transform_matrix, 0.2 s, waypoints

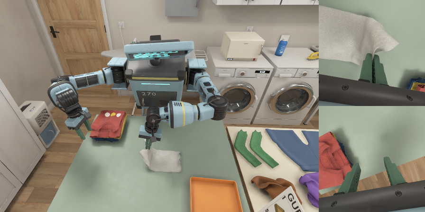R 491 -323 209, 3 14 -99, 98 -18 1, 49. L 470 -20 100, 11 -16 -98, -3 -99 16, 3. Base. Camera 1082 93 869, -78 -6 -62, -7 100 -1
right matrix: 0.177 0.984 0.031 0.491 0.974 -0.179 0.138 -0.323 0.141 0.006 -0.990 0.209; gripper: 0.049
left matrix: 0.994 -0.027 0.110 0.470 -0.009 -0.987 -0.163 -0.020 0.113 0.161 -0.981 0.100; gripper: 0.003
base: 0.000 0.000 0.000

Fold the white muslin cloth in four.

right matrix: 0.167 0.985 0.031 0.491 0.976 -0.170 0.136 -0.323 0.140 0.007 -0.990 0.209
left matrix: 0.996 -0.027 0.089 0.476 0.011 -0.917 -0.398 0.041 0.093 0.397 -0.913 0.100
